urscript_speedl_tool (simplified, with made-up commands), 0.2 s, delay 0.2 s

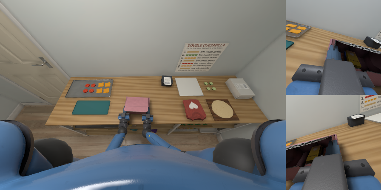R 48 811 379, 8 5 100, 99 8 -8, 2. L -161 811 389, 1 5 100, 100 -8 -1, 2. Base. Head 0 57. Camera 909, 0 84 54, 100 0 0

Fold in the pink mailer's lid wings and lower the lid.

right: speedl(in_tool([0.000, 0.000, 0.000, 0.00, 0.00, 0.00]), a=5)
right: rq_move(254)
left: speedl(in_tool([0.000, 0.000, 0.000, 0.00, 0.00, 0.00]), a=5)
left: rq_move(201)
set_base([0.000, 0.000, 0.00])
set_head([0.00, 0.00])
